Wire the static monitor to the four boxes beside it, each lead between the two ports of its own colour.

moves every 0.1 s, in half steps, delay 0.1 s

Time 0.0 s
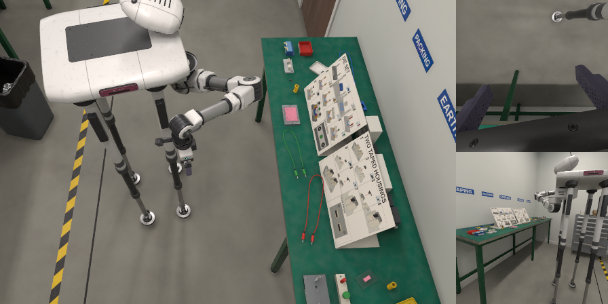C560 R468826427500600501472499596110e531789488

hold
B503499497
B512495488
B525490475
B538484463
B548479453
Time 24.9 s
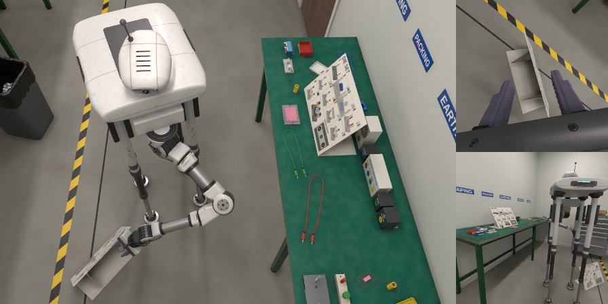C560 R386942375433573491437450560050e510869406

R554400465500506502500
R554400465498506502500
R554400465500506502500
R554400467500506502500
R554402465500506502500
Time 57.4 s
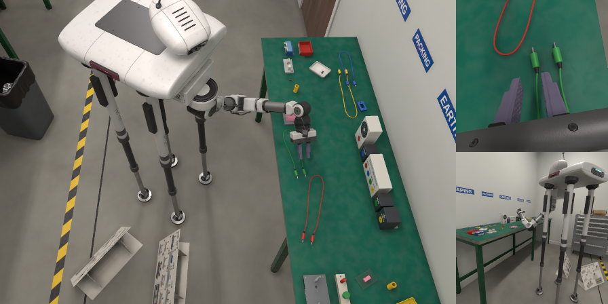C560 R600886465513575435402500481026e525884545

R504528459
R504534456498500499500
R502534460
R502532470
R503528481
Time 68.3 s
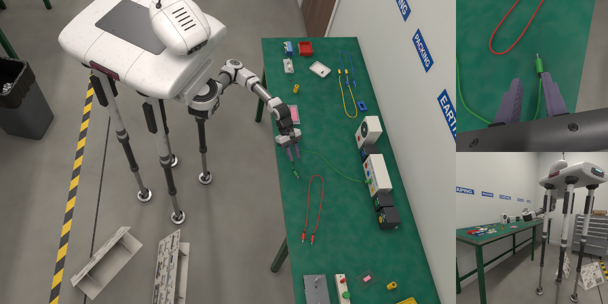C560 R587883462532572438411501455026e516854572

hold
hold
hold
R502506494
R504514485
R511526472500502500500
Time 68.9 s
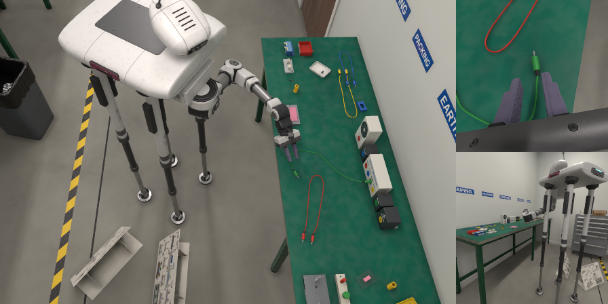C560 R586884462531572438410500455026e516854572

R514536462
R514542459499502502500
R511540462
R511534472500502500500
R506530481
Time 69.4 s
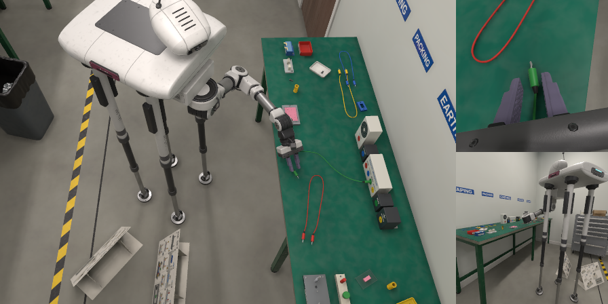C560 R590894452530572437410499457026e524860565

R504522493
R501514496
hold
hold
R501504498500500500474
hold
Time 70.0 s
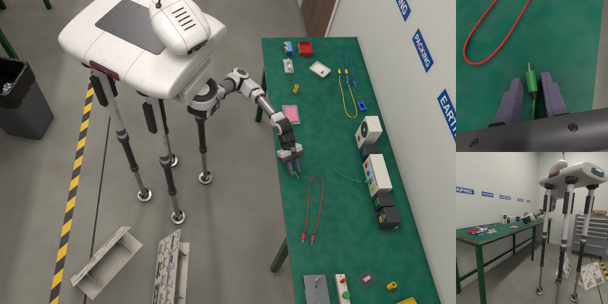C560 R590897451529572437410499457026e524861564

hold
hold
hold
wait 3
R506492500501498498500
R508476496501496498500
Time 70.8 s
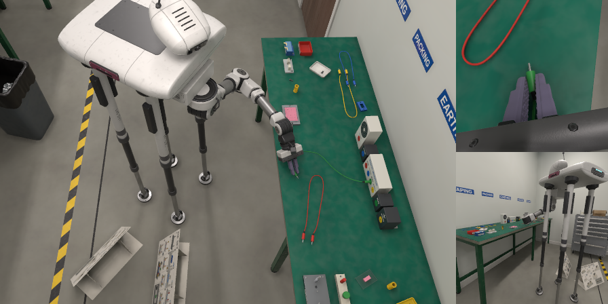C560 R590897451529572437410499457011e524861564

R515450492500490500500
R523430485500482500500
R539420473500472500500
R555422460500464500500
R574434450500460500500
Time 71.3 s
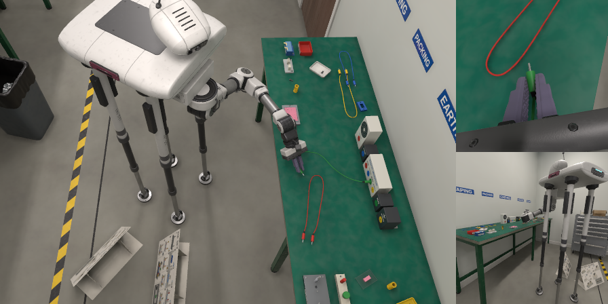C560 R596882447538572442417500444011e536856559

R583448442498460499500
R591462436498458499500
R593474434498458499500
R595486434500458497500
R595496434500458497500
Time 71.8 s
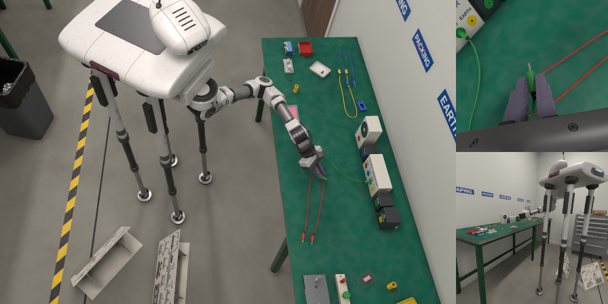C560 R615872434554572457439499421011e554851541

R595506434500458497500
R594516436500458500500
R593528443500458500500
R594536448500460497500
R593550461500460497500
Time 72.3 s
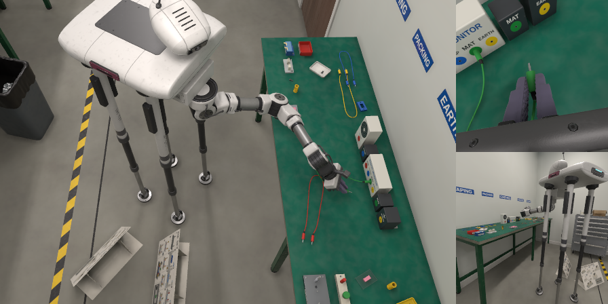C560 R641875416567572482474499403011e568847506

R590560474501462498500
R583562486500468500500e505482405
R573554494500476500500e502474420
R554540501500484500500
R536528504501492498500
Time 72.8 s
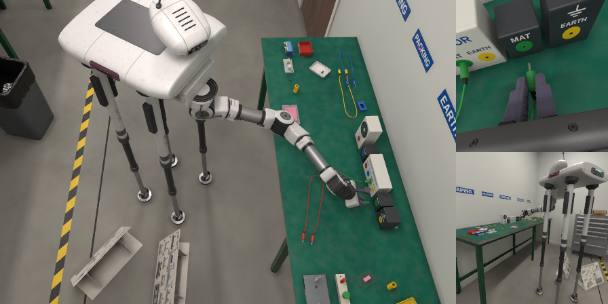C560 R660888410569572500500500400011e570844486

R517516504
hold
hold
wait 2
R502500501
R504500501
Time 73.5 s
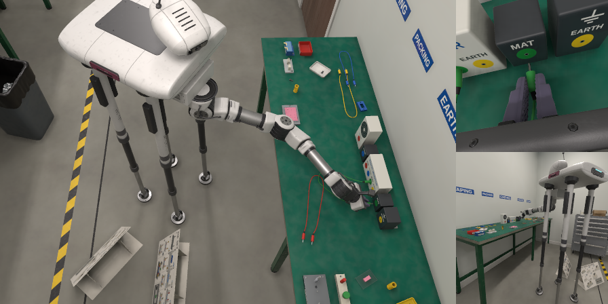C560 R665891411570572503504500400011e569844481

R509500502
R510500501499498502500
R510498501
R510498501
R512498502
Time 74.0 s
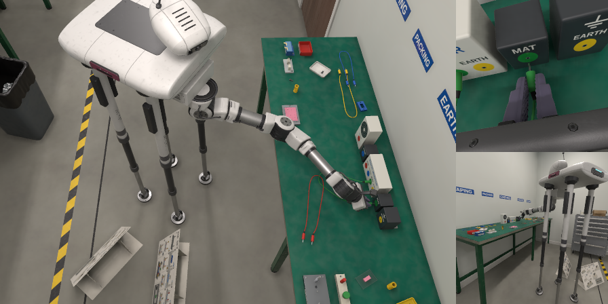C560 R667891411569572503505500400011e569843479

R513500500
R511500499
R510500501
R512500502
R514500502
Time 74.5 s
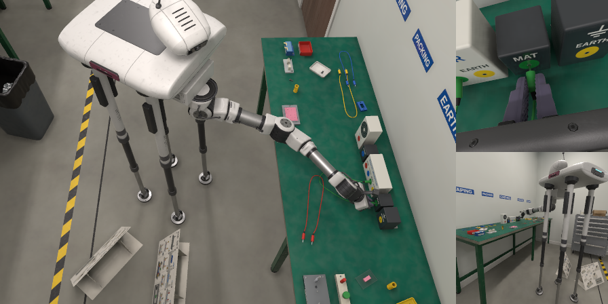C560 R669891411569572503505500400011e569842477

R516500503500500497500
R514500502
R517500501
R520500501
R521498503
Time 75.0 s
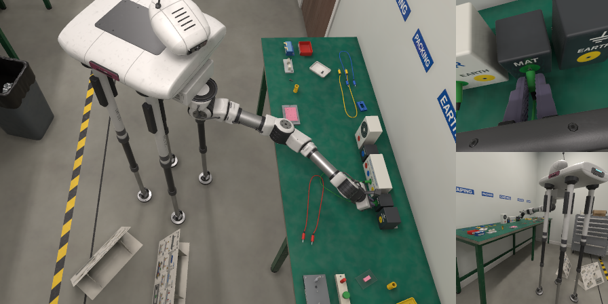C560 R671891411569573504505500400011e568841474

R521498503
hold
hold
hold
R514500502
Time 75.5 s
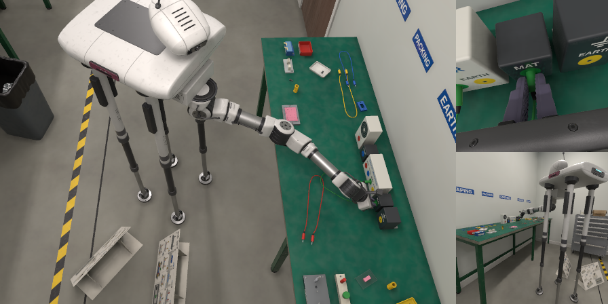C560 R672891411568573504505500400011e568841472

R510500501
R507500501
R503500503
R500500503
R499500502
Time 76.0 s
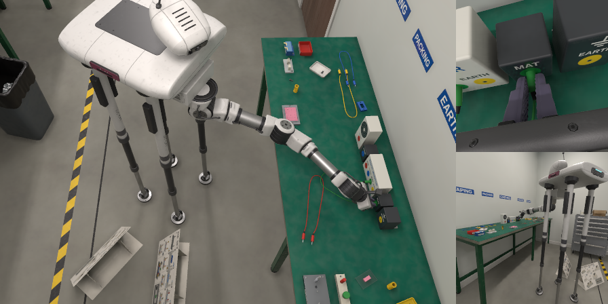C560 R672891411569572503505500400011e569841475

hold
hold
R499500502500500500515
hold
hold
R500500500
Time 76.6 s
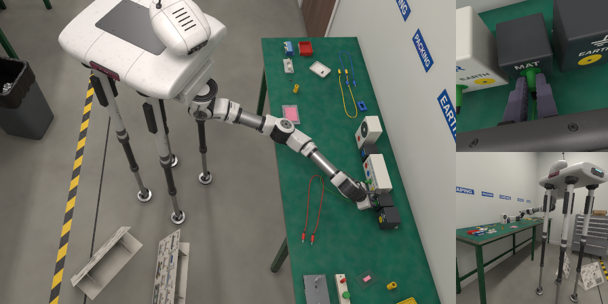C560 R672891412570572503504499400019e569842475

hold
R494496498500502500500
R484488497500504500500
R473480495500512500500
R464476493502518501500
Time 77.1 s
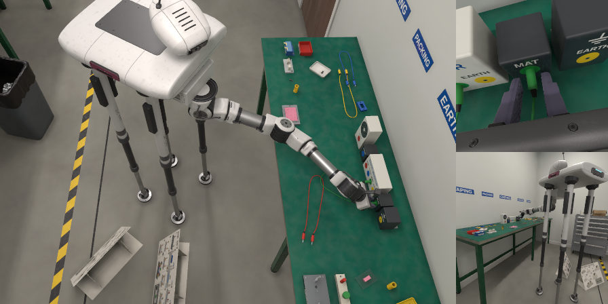C560 R670890411570572502503499400026e569842477

R458474488502528501500
R453476484500534503500
R452480483500538503500
R450484481500540503500
R449486480500540500500
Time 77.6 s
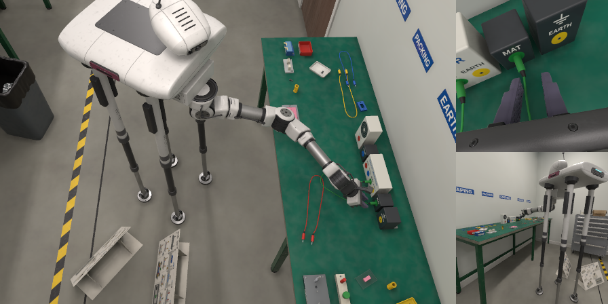C560 R660884408567573486479500402026e570843492

R449488480500540500500
R449488480502540501500
R449490480500540503500
R447490479500540503500
R446490480502540501500
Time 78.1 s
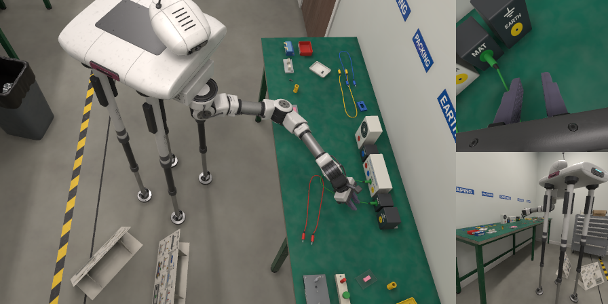C560 R647881403558573464447500415026e570844504

R446488480502540501500
R446490480502538501500
R444492479500538503500
R444494479502540501500
R446496480502540501500
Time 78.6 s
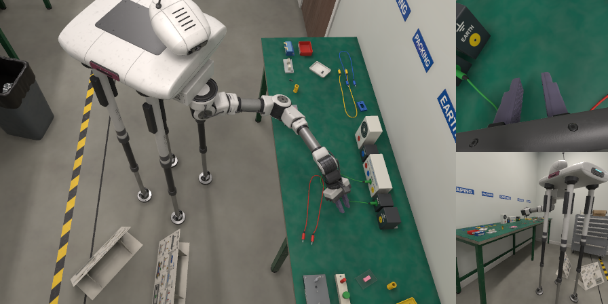C560 R633878398542574447422500438026e569844510

R446498480502540501500
R443500480502540501500
R443502480502540501500
R443502480502540501500
R443504480502540501500
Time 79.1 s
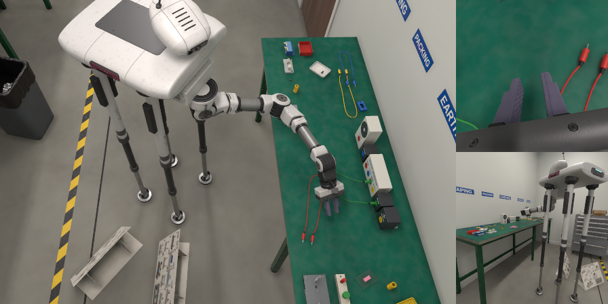C560 R619878393521575437405500468026e568845512

R443504480502540501500
R445506482503538500500
R445508482503538500500
R445512485502538501500
R452516485500532500500
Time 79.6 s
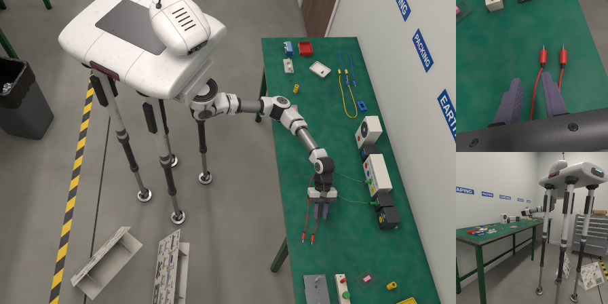C560 R603879388496576435400500505026e568847508

R461520488500526500500
R472520492500516500500
R484518497502510501500
R493512499
hold
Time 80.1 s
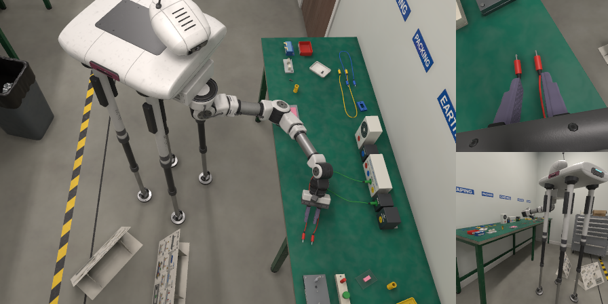C560 R595883386486576437402500522026e568849506

hold
hold
R498506493
R495514485
R488528474
R484538466500502497500
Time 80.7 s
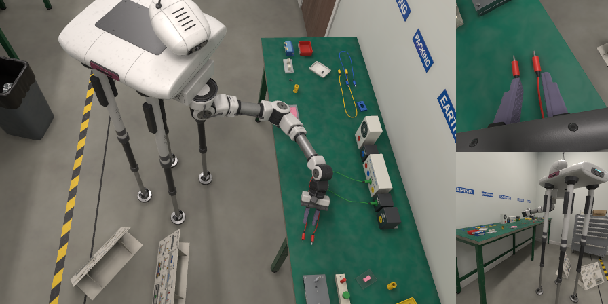C560 R595885385485576437403499523026e568850504

R484544463
R486544464
R491540474
R494532482
R499522492
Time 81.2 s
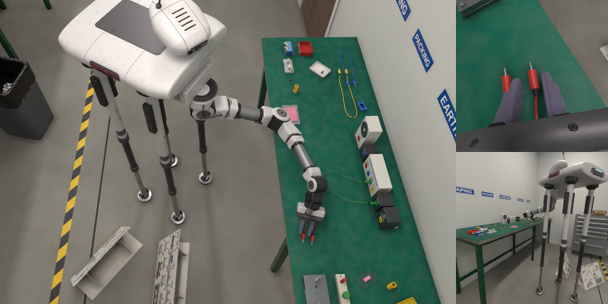C560 R591896376485577438403500524026e567854497

R498514496
hold
hold
R498508499500500500474
hold
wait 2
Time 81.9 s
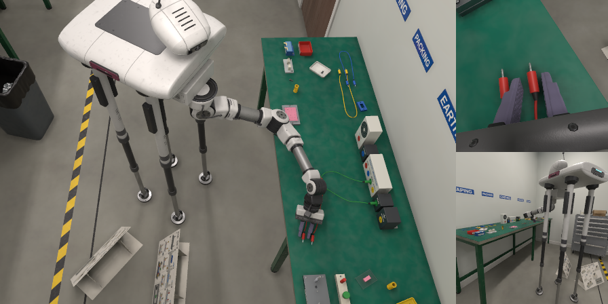C560 R591898376485576437403501523026e567855497

R503508497501500498500
hold
hold
hold
R503496500
R506482502500496500500
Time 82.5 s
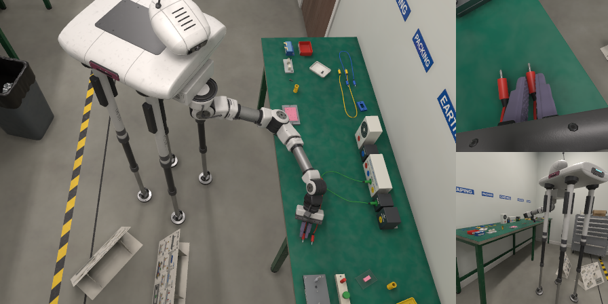C560 R590898376485576437403500524011e567855497

R508460509500490500500
R513440519500482500500
R522430529500474500500
R531432537500468500500
R536440547500462500500
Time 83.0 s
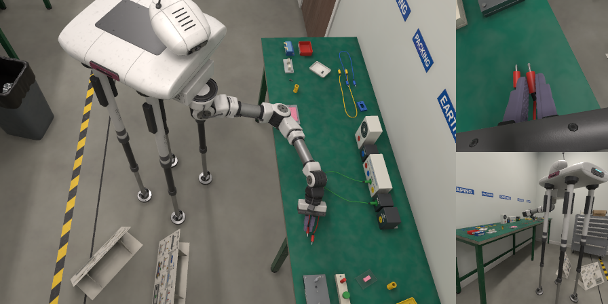C560 R595884381496577436400501507011e569848504

R540450555500460500500
R546464563499460502500
R551474570499460502500
R553480571500460500500e487494555
R551480572500460500500e488492548
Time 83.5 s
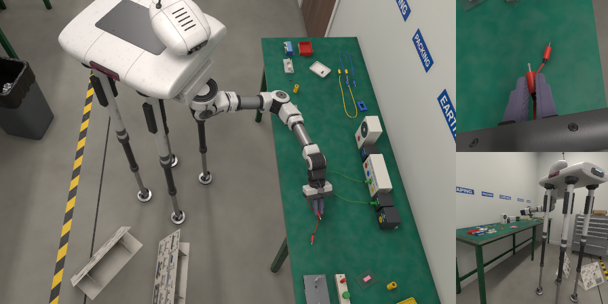C560 R606875395516576437403500475011e568843515

R553482574500458500500e487494546
R554484575500458500500
R551488575500460500500
R551492575500460500500
R553500577500460500500
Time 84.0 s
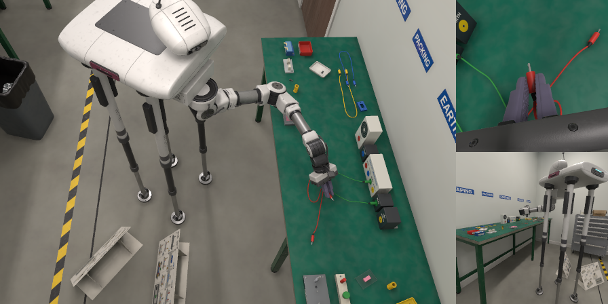C560 R619871413537576447418500443011e564842527

R553504577500458500500
R552508578500458500500
R550510577500460500500
R550512577500460500500
R552512578500458500500
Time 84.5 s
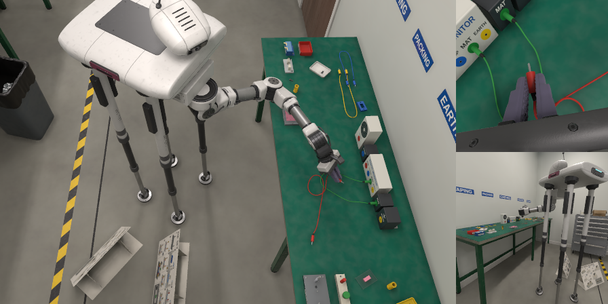C560 R633873435554576465446499416011e560842535

R551514575501458498500
R551520572501460498500
R554528567500460500500
R557536559500460500500
R559542548500460500500
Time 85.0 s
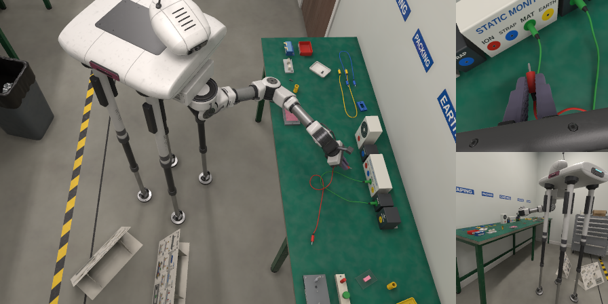C560 R646878451563576484475499403011e560844536

R561546539500462500500
R560546528500470500500
R557542520500478500500
R543532511501486498500
R529522506
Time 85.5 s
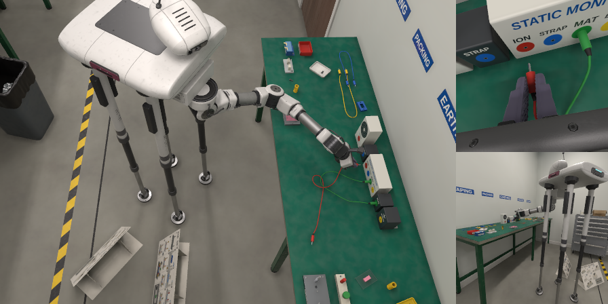C560 R661890459564576502503500400011e563848525

R514512502
R504504501500500500500
hold
hold
hold
R503498500
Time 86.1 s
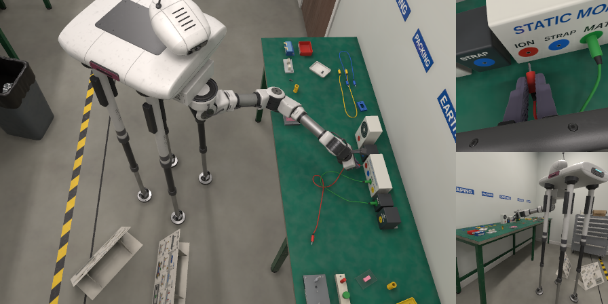C560 R663891459565576503504500400011e564848524

R505498497
R508498496
R510500498498498499500
R511500499
R511500499
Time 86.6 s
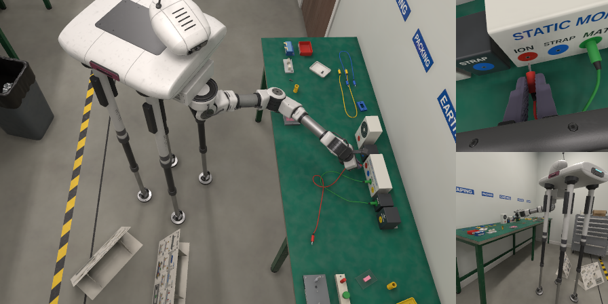C560 R665891459565576503505500400011e564847523

R511498499
R510500501
R511500499
R511500499
R513498500
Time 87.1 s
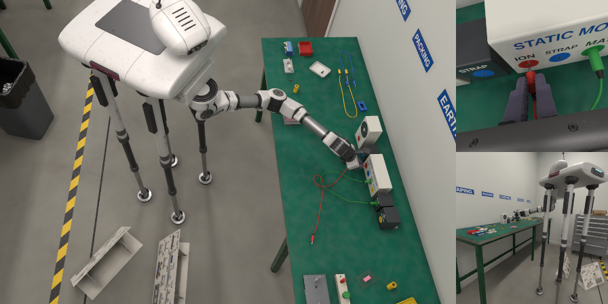C560 R667891459565576503505500400011e565847521

R513498500
R516498500
R516498500
R516498500
R518498500
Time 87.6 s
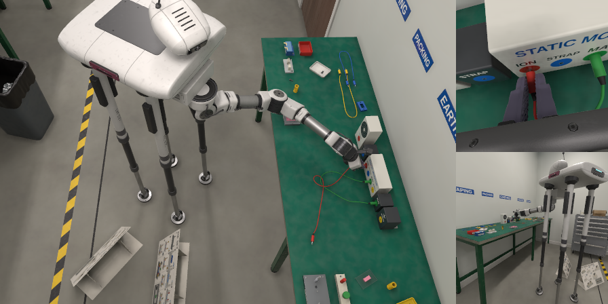C560 R669891459564577503505500400011e566846519

R521498500
R524498499
hold
hold
hold
R513498500
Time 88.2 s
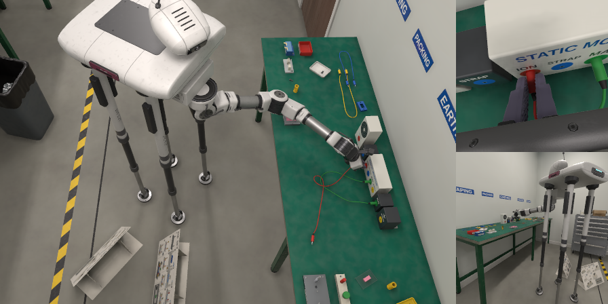C560 R670891459563577503505500400011e566846518

R510498501
R506498500
R503498500
R498500499
hold
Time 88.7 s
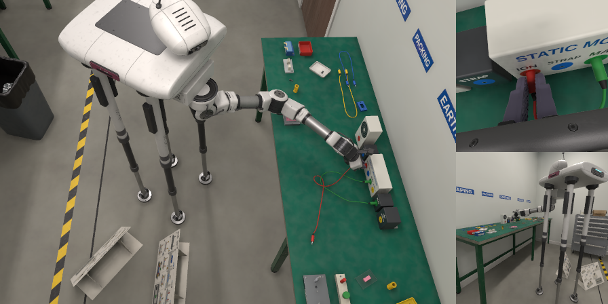C560 R670891459564577503505500400011e566846519

R497498500
R497498500500500500500
hold
hold
R500498500
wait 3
R498498499500500500515
hold
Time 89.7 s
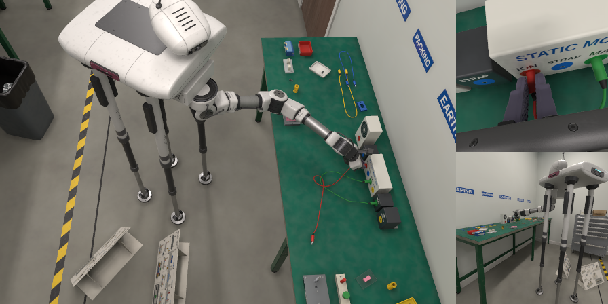C560 R670891459565576503505500400011e566846519

hold
hold
hold
hold
R497500500
R488494498500502500500
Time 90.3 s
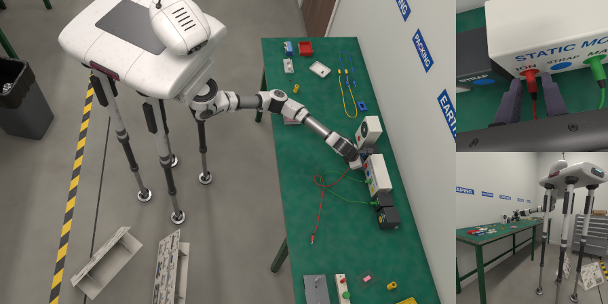C560 R670891459565576503505500400026e566846519

R478486495500506500500
R468476488500512500500
R460472479501520498500
R455472467501530498500
R453476457500536500500
